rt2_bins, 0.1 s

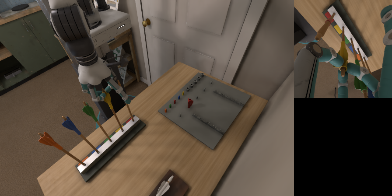R 494 -230 328, -1 -1 -100, 0 -100 1, 9, tips 0 -12 132, 93 -30 143, 8 10 133, -7 10 133, -93 -30 143. Base. Camera 889 -357 718, -50 41 -76, 72 68 -11

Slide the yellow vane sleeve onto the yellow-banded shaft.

0 128 127 128 128 128 128 255 128 128 128 128 128 128 128 128 128 128 128 128 128 128 128 128 128 128
